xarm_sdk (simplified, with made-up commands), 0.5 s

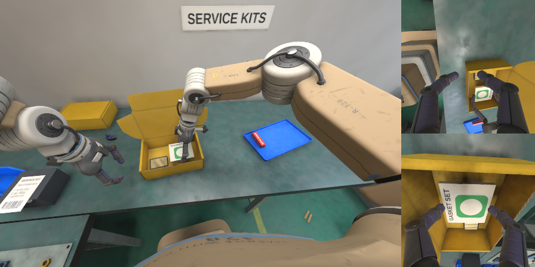R 441 -17 855, -1 26 -97, -100 1 1, 84, tips 0 -53 146, 0 47 147. L 354 180 945, 17 -14 -98, 98 1 17, 36, tips 0 26 146, 0 -26 146. Base. Head -14 48. Camera 102 -18 1332, 64 -16 -75, -24 -97 0
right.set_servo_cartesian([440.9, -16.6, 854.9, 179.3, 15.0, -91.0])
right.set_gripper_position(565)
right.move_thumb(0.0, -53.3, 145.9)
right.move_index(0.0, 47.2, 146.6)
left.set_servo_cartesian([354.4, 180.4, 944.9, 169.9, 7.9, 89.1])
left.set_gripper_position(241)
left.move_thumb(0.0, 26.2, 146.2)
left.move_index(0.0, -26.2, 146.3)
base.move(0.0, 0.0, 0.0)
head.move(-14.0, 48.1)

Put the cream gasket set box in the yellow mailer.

right.set_servo_cartesian([440.8, -17.3, 819.2, 179.7, 14.8, -90.7])
right.set_gripper_position(466)
right.move_thumb(0.0, -43.4, 146.8)
right.move_index(0.0, 31.0, 146.0)
left.set_gripper_position(244)
left.move_thumb(0.0, 26.3, 146.2)
left.move_index(0.0, -26.7, 146.1)
base.move(0.1, 0.0, 0.0)
head.move(-13.9, 48.1)
